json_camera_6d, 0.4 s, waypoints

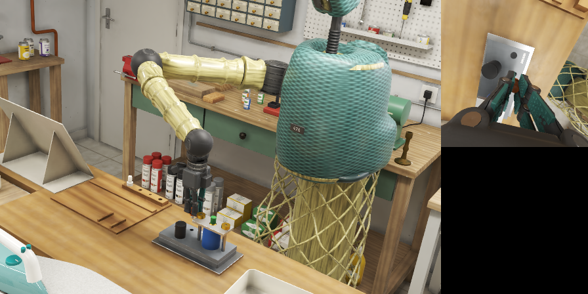R -87 198 1852, -9 91 40, 56 -28 78, 11. Camera 1042, 9 -91 -39
{"arm": {"position": [-0.087, 0.198, 1.852], "rotation": [-0.821, -0.295, 0.489, 0.564, -0.281, 0.777], "gripper": 0.011}}

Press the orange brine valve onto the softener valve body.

{"arm": {"position": [-0.091, 0.232, 1.866], "rotation": [-0.821, -0.293, 0.490, 0.563, -0.277, 0.779], "gripper": 0.000}}
